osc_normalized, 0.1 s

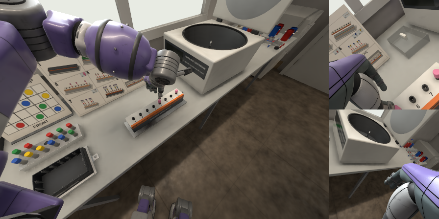R 358 -352 1114, 0 0 -100, 100 0 0, 96, tips 15 -12 123, 21 106 124, 4 106 125, -13 107 122. L 514 121 878, 0 0 -100, -76 -65 0, 13, tips 15 -27 125, 15 -67 126, 7 -43 74, -10 -40 66. Base. Head 12 54. Camera 174 15 1244, 57 12 -81, 21 -98 0

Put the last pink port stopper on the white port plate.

[0.000, 0.000, 0.000, 0.000, 0.000, 0.000, -1.00, 0.000, 0.000, 0.000, 0.000, 0.000, 0.000, 0.000, 0.000, 0.000, 0.000, 0.000, 0.000, 0.000, 0.000, 0.000, 0.000, 0.000, 0.000, 0.73, 0.000, 0.000, 0.000, 0.000, 0.000, 0.000, 0.000, 0.000, 0.000, 0.000, 0.000, 0.000, -0.020, 0.014, 0.000, 0.000, 0.000]
